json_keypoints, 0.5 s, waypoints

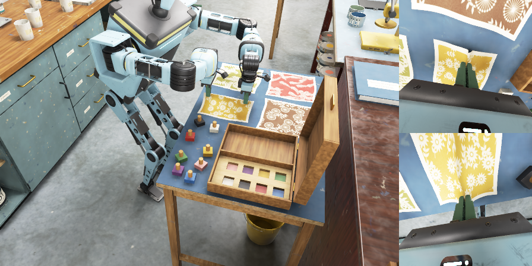R 345 45 63, 0 0 -100, 26 -97 0, 2. L 530 88 63, 0 0 -100, 25 -97 0, 2. Base. Camera 991 -1101 996, -38 63 -67, 85 52 0
{"right": {"points": [344.6, 44.9, 182.8, 342.1, 56.1, 62.9, 347.9, 34.5, 62.8]}, "left": {"points": [530.4, 88.0, 183.0, 532.7, 77.2, 63.0, 527.0, 98.8, 63.0]}, "base": [0.0, 0.0, 0.000]}

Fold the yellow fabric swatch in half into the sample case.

{"right": {"points": [345.7, 45.8, 222.8, 342.1, 56.5, 102.8, 348.0, 34.1, 102.9]}, "left": {"points": [529.7, 88.2, 223.0, 532.9, 76.6, 103.0, 526.9, 99.4, 103.0]}, "base": [0.1, 0.0, 0.000]}
